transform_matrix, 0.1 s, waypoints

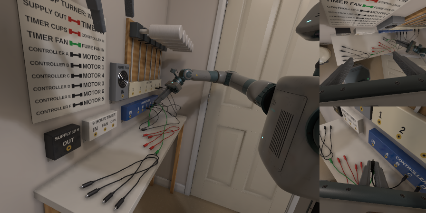R 637 -325 200, 52 48 -70, 68 -74 -1, 12. L 593 162 514, 18 -49 -85, 0 -87 50, 128. Base. Camera 336 510 403, 31 -92 -25, -93 -34 10
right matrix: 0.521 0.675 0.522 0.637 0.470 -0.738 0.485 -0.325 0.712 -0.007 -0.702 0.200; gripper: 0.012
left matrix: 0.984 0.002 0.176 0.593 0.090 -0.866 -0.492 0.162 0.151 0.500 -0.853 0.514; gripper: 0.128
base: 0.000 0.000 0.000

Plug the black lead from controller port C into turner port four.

right matrix: 0.688 0.224 0.690 0.659 0.155 -0.975 0.162 -0.445 0.709 -0.005 -0.705 0.248; gripper: 0.000
left matrix: 0.986 0.001 0.168 0.593 0.083 -0.870 -0.486 0.162 0.146 0.493 -0.857 0.514
